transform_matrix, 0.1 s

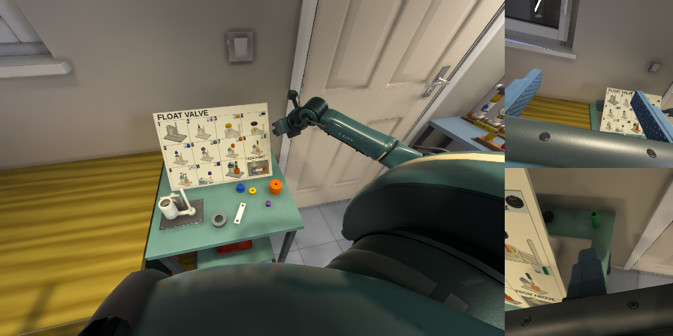R 555 -413 146, 71 2 -71, 3 -100 0, 0. L 285 354 565, 92 -39 -7, -39 -92 -1, 110. Base. Head -30 45. Camera 99 -41 534, 61 -35 -71, -50 -86 0
right matrix: 0.706 0.031 0.708 0.555 0.022 -1.000 0.022 -0.413 0.708 0.000 -0.706 0.146; gripper: 0.000
left matrix: 0.062 -0.389 0.919 0.285 -0.033 -0.921 -0.387 0.354 0.998 -0.006 -0.070 0.565; gripper: 0.110
base: 0.000 0.000 0.000
head: -0.528 0.793

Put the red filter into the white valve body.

right matrix: 0.710 0.032 0.704 0.559 0.023 -0.999 0.022 -0.401 0.704 0.001 -0.710 0.146
head: -0.526 0.791
